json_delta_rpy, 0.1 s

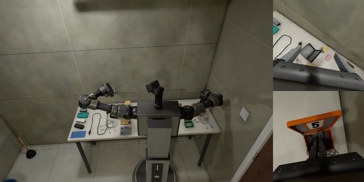R 533 -568 839, 18 -10 -98, 5 -99 11, 5. L 410 462 1180, 68 5 -73, 34 -90 26, 110. Base. Camera -1006 103 2318, 79 5 -61, 4 -100 -4

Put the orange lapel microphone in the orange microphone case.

{"right": {"position": {"x": -0.4, "y": -0.6, "z": -2.0}, "rotation": {"roll": 1.3, "pitch": -0.2, "yaw": -7.2}, "grip": 0.05}}
